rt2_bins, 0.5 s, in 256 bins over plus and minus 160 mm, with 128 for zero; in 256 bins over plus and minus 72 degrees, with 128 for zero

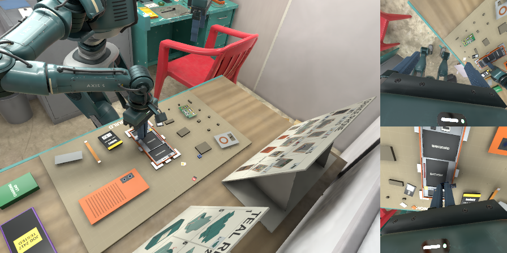R 335 -377 47, 0 0 -100, -24 -97 0, 6. L 414 -48 273, 0 0 -100, 0 -100 0, 110. Base. Camera 543 -834 614, -9 69 -72, 96 25 12

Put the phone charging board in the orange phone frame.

0 114 150 122 128 128 97 255 128 128 128 128 128 128 0 128 128 128
